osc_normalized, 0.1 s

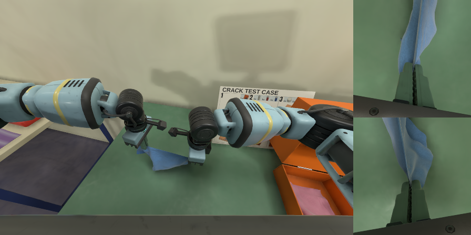R 366 -64 113, 3 2 -100, 99 -14 2, 2. L 411 131 137, 0 0 -100, -95 32 0, 2. Base. Head 0 44. Camera 147 0 551, 72 0 -70, 0 -100 0

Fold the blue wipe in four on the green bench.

[0.036, -0.011, 0.060, 0.006, 0.003, -0.049, 0.96, 0.064, 0.010, 0.037, 0.012, 0.000, 0.047, 0.98, 0.000, 0.000, 0.000, 0.000, 0.000]
